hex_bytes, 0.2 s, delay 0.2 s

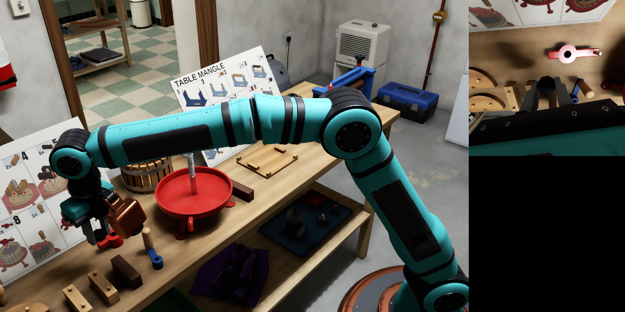R -344 671 708, -1 100 0, 59 1 81, 31. Base. Camera 765, -2 55 84, 100 4 0

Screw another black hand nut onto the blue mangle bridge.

6A5A7E77281080D8C8FC9800800800
